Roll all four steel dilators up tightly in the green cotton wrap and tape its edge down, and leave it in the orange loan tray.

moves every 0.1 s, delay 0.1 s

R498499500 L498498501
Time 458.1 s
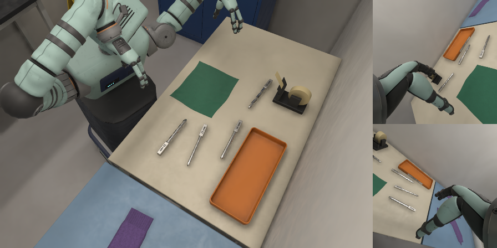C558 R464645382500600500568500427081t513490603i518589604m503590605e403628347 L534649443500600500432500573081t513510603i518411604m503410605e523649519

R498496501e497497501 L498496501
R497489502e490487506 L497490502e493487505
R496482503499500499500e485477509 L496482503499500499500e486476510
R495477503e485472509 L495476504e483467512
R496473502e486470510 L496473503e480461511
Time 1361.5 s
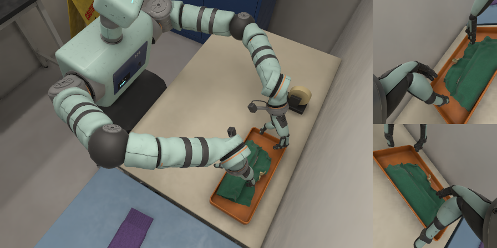C558 R538699325470593521588536469081t510476597i518594602m504597604e461628316 L571697357480598501435486574049t513493605i517431605m503430605e549655447

R486497471500497494500e480506484 L499498492494504496500t500491500i500510500m500511500
R489498478500498495500 L500498493494503496500t500490500m500506500
R493497489500499497500 L499498492494503497500t500499499m500501499
R497499497 L498499490494504497500t500494499i500506499m500503499
L498499488494505496500t500500499i500501500m500501500
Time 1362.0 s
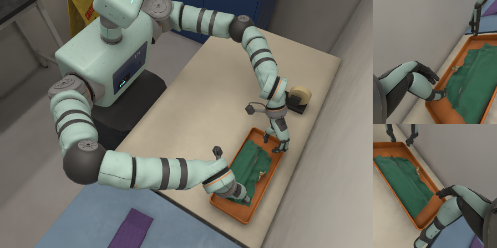C558 R533698313478595520592528473081t510476597i518594602m504597604e450629307 L571697351487599490440500580027t513482604i517443605m503442605e549658447

L496500486494504496500t500493499i500504499m500503500
L493501483495504496500t500499500i500498500m500500501
L491502480496504497500t500498500i500501500m500501500
L489503478497504497500t500501500i500497500m500499500
R499498501 L489505478498503497500t500501501
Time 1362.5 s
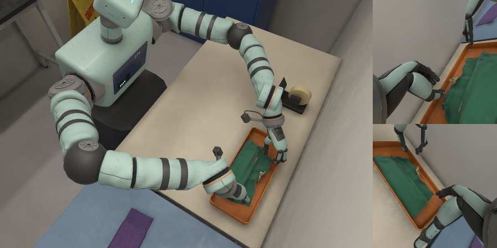C558 R533698313477595520592528473081t510476597i518594602m504597604e450629307 L569699341492598484447509584021t513478604i517445605m503443605e547661442

L491508483499502498500
L493511489499501498500
L496512494
L498510498
L498505501
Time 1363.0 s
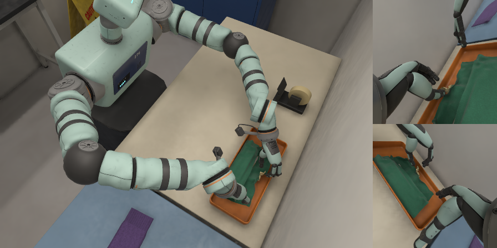C558 R533698313477595520592528473081t510476597i518594602m504597604e450629307 L566705334494598483449512585024t513479605i517443605m503443605e543665435

hold
hold
hold
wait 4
R497498497 L499498501500498500500
R494498493 L498497501500495500500
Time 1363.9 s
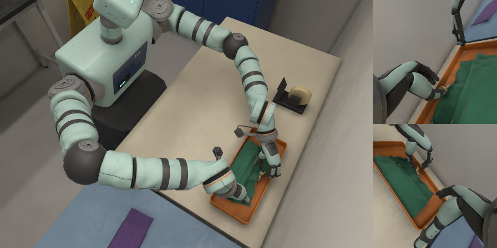C558 R533698312477595520592528473081t510476597i518594602m504597604e449629307 L566706334495598482448512585024t513479605i517443605m503443605e543666434

R493498492 L497497500500494499500
R493498493 L497496500501495499500e498494495
R496498496 L497496500501495499500
L498497501500494499500
L498497501500494500500
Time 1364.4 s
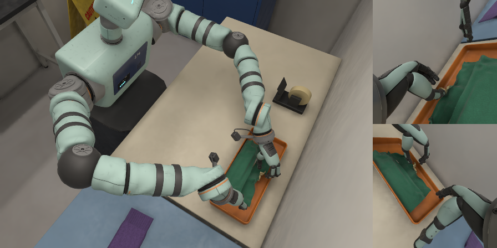C558 R531698309477595521592528473081t510476597i518594602m504597604e447630306 L565705333498599483440512579024t513479605i517443605m503443605e543663433

L497497501501495500500
L497497500501495499500
L497498500500494499500
L497498500500494500500
L497498500501494500500
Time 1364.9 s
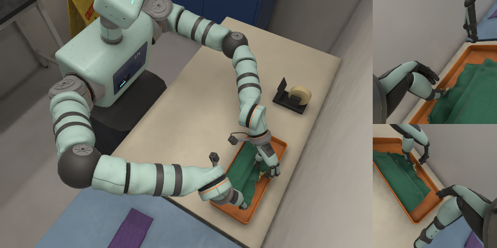C558 R531698309477595520592528473081t510476597i518594602m504597604e447630306 L564705332500599484432512572024t513479605i517443605m503443605e542662432

L497499501501494499500
L497500501500495499500
L497500500500495500500
L497500500501494500500
L497501500501494500500
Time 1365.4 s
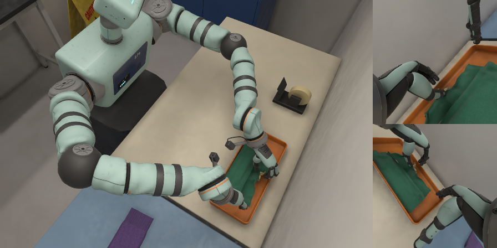C558 R531698309477595520592528473081t510476597i518594602m504597604e447630306 L563705332502599485425511565024t513479605i517443605m503443605e541661429

L497502500501495500500
L498502500501495500500
L498503501500495500500
L498506501500496500500
L498509501
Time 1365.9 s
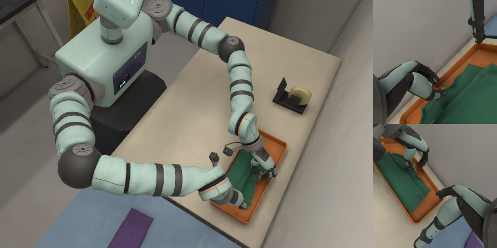C558 R531698309477595520592528473081t510476597i518594602m504597604e447630306 L562708331503599487418510557024t513479605i517443605m503443605e538662425

L498511502
L499511502
L499510502
L499509502
L500506502
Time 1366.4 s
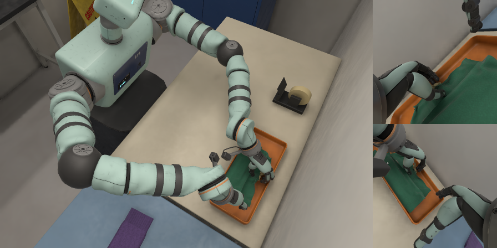C558 R531698309477595520592528473081t510476597i518594602m504597604e447630306 L562715331503599487418510557023t513479605i517443605m503443605e538666425

hold
R499499501
L500499501
hold
Lm500497501
R500498502
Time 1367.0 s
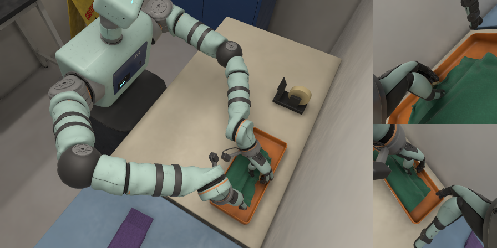C558 R531698309477595520592528473081t510476597i518594602m504597604e447630306 L562715331504599487418510556023t513479605i517443605m503445605e537666425

R501498502 Lm501497501
Lm501497501
Lm501496501
Lm500496501
hold
Lt500493499i500504500m499504500
hold
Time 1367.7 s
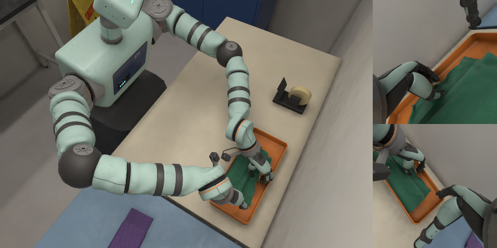C558 R531698309477595520592528473081t510476597i518594602m504597604e447630306 L562715331504599487418510556022t513478605i517443605m504444605e537666425

Lt500494500m500505500
Lt500496500i500504500m500505500
Lt500496500i500504500m500505500
Lt500495500i500504500m500505500
Lt500495500i500504500m500505500
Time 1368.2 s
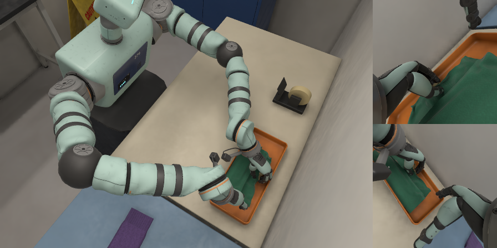C558 R531698309477595520592528473081t510476597i518594602m504597604e447630306 L562716331503599487418510557009t513471605i517448605m503451605e537666425

Lt500495500i500504500m500505500
Lt500495500i500505500m500506500
Lt500494500i500505500m500506500
Lt500493499i500506500m500507499
Lt500492499i500506499
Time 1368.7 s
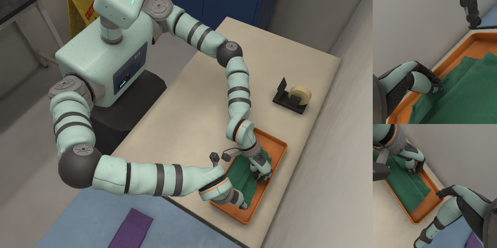C558 R531698309477595521592528473081t510476597i518594602m504597604e447630306 L562716331503599487418510557000t513467606i518453606m503457607e537666425

Lt500495499i500508498
Li500504498
Lt501486496i499510497m501507497
Lt502478492i498514495m501509496
Lt502473490i498517493m502510495
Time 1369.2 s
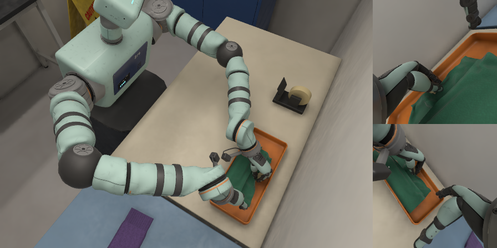C558 R531698309477595520592528473081t510476597i518594602m504597604e447630306 L562716331503599487418510557000t513467606i518455606m503459607e537666425

hold
hold
hold
hold
Lt502474490
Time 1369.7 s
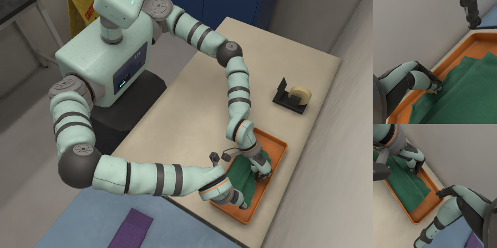C558 R531698309477595520592528473081t510476597i518594602m504597604e447630306 L562716331503599487418510557000t513466606i518455606m502462606e537666425

hold
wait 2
L498495502501500501500
L496493502502500503500
L496492502502500503500
L496492502502500503500
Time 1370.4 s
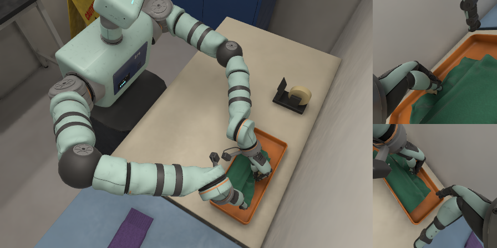C558 R531698309477595520592528473081t510476597i518594602m504597604e447630306 L561714331501599489418507557000t513466606i518455606m502462606e537665425

L496493502502500503500
L495493503502500503500
L495494503502500503500
L495494503502500503500
L495494503502500503500
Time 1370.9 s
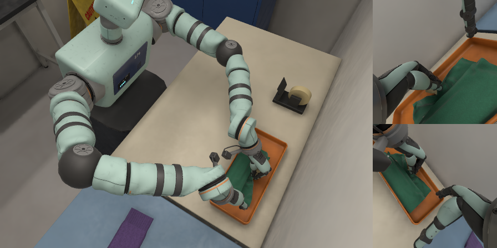C558 R531698309477595520592528473081t510476597i518594602m504597604e447630306 L559711332495600493418500557000t513466606i518455606m502462606e537663424

L495495503502500503500
hold
L499497502
hold
hold
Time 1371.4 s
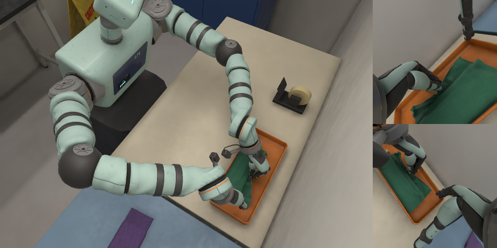C558 R531698309477595520592528473081t510476597i518594602m504597604e447630306 L557710332492600495418496557000t513466606i518455606m502462606e536662423

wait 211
L495498503500501500500e500497500
L491498504500502500500
L490497505500502500500
L490498505500502500500
L491500505
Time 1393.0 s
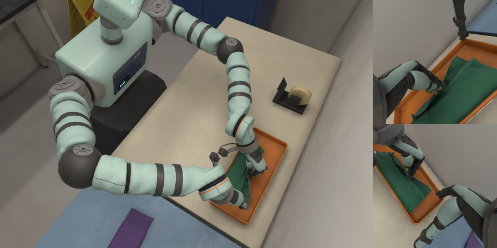C558 R531698309477595521592528473081t510476597i518594602m504597604e447630306 L555710333492600495419496559000t513466606i518455606m502462606e537661424

L491501505
L491501504
L491501504
L494501504
hold
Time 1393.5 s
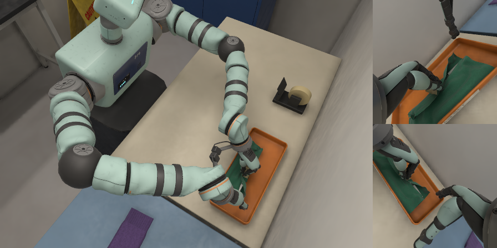C558 R531698309477595520592528473081t510476597i518594602m504597604e447630306 L550711335492600495420496559000t513466606i518455606m502462606e539661426

hold
hold
R495498509502498499500 L501498501499501501500
R490498517503497498500 L502497501498502501500
R488498520504496498500 L502497501498503501500
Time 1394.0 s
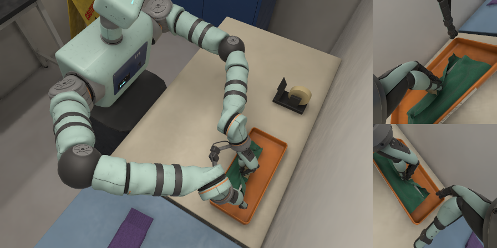C558 R530698311478595522593527475081t510476597i518594602m504597604e445630305 L550711335491599495420496560000t513466606i518455606m502462606e539662427

R488498520504496499500 L501497501498503501500
R490500519504497499500 L502497501499503501500
R491501520504497499500e496499499 L502497501499503502500
R494503520503497499500 L502497501498503502500
R497506520502498499500 L503496502498503501500
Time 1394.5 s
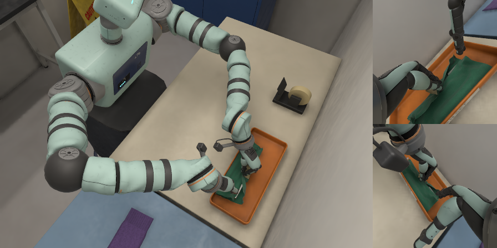C558 R524699322479594527595526483081t510476597i518594602m504597604e441629304 L551710334488599493424496565000t513466606i518455606m502462606e540662428

R500509520 L503497502499503500500
R502510519 L503498501499503500500
R503510518 L502498500499504501500
R503509516 L502497500499504501500
R502505510 L502497501500503500500
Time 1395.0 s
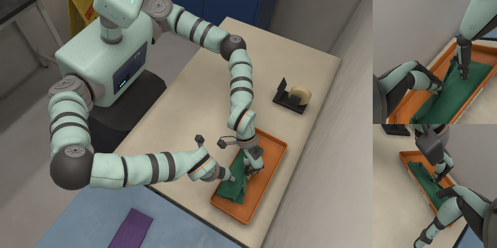C558 R525705331479594528595526485081t510476597i518594602m504597604e445629305 L553710334487599492429496570000t513466606i518455606m502462606e540663429

L503498501500503500500
L502498500500504500500
L502498500500504500500
L503498500499503500500
L503498501499503500500
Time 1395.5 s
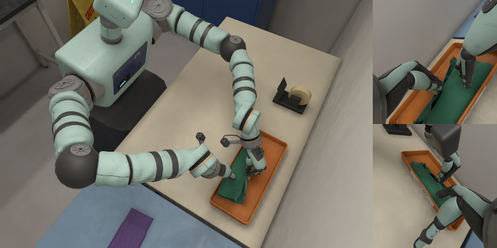C558 R525706333479594528595526485081t510476597i518594602m504597604e446630305 L554709333486599493433496574000t513466606i518455606m502462606e540664429

hold
hold
hold
L499498501
R499500502
R498504502
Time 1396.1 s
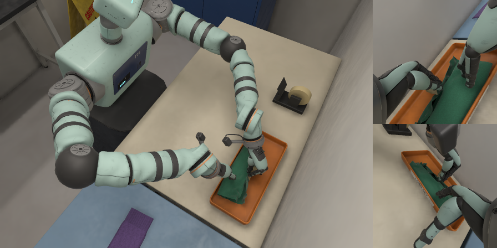C558 R525706333479594528595526485081t510476597i518594602m504597604e446630305 L555709333486599492435496576000t513466606i518455606m502462606e540664429

R498506502
R499506502
R501505501
R503502499
R504499498
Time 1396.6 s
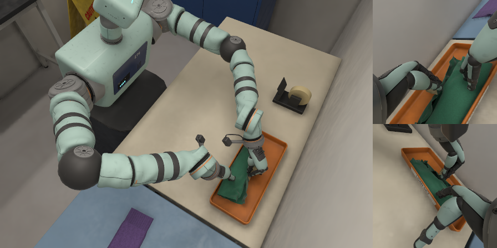C558 R525710333479594528595526485081t510476597i518594602m504596604e447631305 L555709333486599492435497576000t513466606i518455606m502462606e540664429

R505498498
R504499498m499502499
hold
Rm500501500
hold
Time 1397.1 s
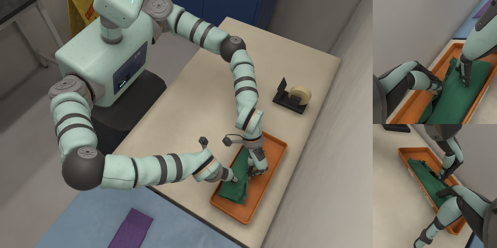C558 R527710331479594528595526485081t510476597i518594602m503597604e448632305 L555709333486599492435496576000t513466606i518455606m502462606e540664429

hold
R502496500 L502499501
R505495499 L504500500499500499500
R507496498 L504501499
R508497497 L504501499499500499500
R507498498 L504501499498500499500
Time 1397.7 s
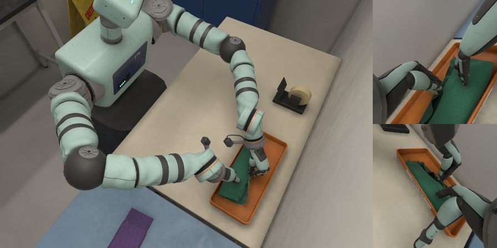C558 R530709331479594528595526485081t510476597i518594602m504597604e449633306 L557710333487599492435498576000t513466606i518455606m502462606e540665429

R507498497 L504501499
R508498497 L502500500499500499500
R508498497
R507499497
R507500498e509504504 L499498502
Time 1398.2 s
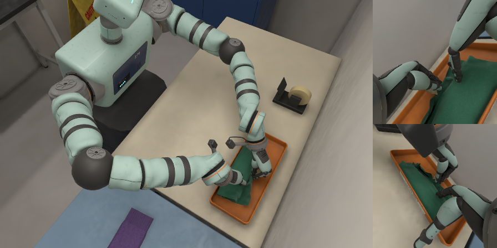C558 R534708328479594528595526485081t510476597i518594602m504597604e452635306 L559711332488599490435500576000t513466606i518455606m502462606e540666428

R505501499
R503501499
R502502499
R502503499m500499500
hold
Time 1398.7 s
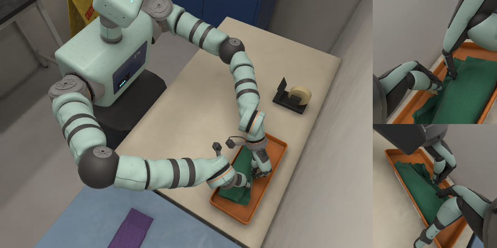C558 R537710327479594528595526485081t510476597i518594602m504597604e455637307 L559711332488599490435500576000t513466606i518455606m502462606e540666429

hold
hold
hold
hold
R499494501 L500499502499500499500
R498490500 L500500501499499498500
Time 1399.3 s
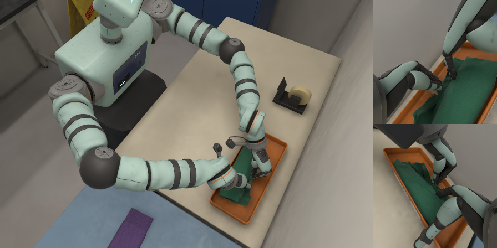C558 R538710326479594528595526485081t510476597i518594602m504597604e455637308 L559711332489599489435501576000t513466606i518455606m502462606e540666429

R495489501 L500499501498498498500
R491490502 L499499501498498498500
R490492503 L500499502498498497500
R490493503 L501499502498498497500
R494495502 L501500501498498498500
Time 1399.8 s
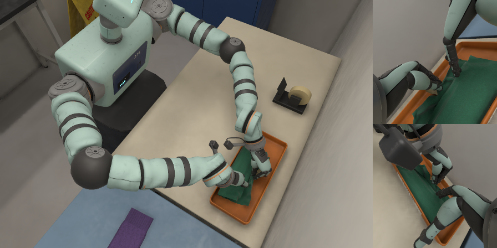C558 R534706327479594528595526485081t510476597i518594602m504597604e451634306 L560711332494599486432506573000t513466606i518455606m502462606e540666430

L501500501498498498500
R499498501 L500500501498498497500
L500500502498498497500
L500499502498498497500
L501499501498498498500
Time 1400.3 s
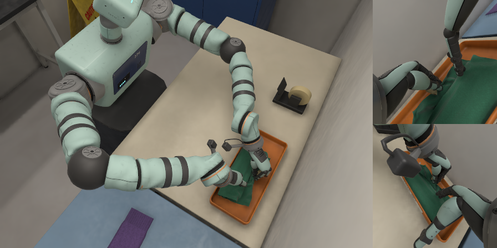C558 R533705327479594528595526485081t510476597i518594602m504597604e451633306 L560712331499598483430512570000t513466606i518455606m502462606e541667431

L500500501498499498500
L500500501498499497500
L501499501498498498500
L501499501498498498500
L500500501498499498500
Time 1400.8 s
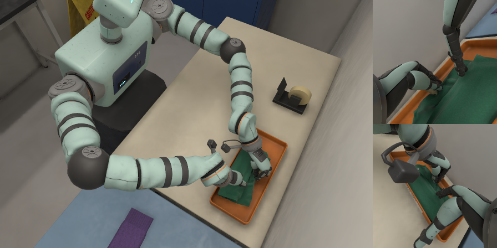C558 R533705327479594528595526485081t510476597i518594602m504597604e451633306 L561713331504598479428518567000t513466606i518455606m502462606e541668431

L500500501498499498500
L500499501498499498500
L500499501498499497500
L501499501498499498500
L501499501498499498500
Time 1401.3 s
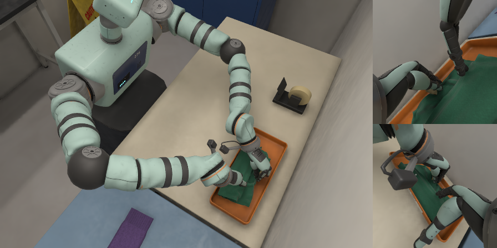C558 R533705327479594528595526485081t510476597i518594602m504597604e451633306 L562713331508597476428523566000t513466606i518455606m502462606e541669432

L502499500498499498500
L502499500499499499500
L503499499
L505498498
L505498498
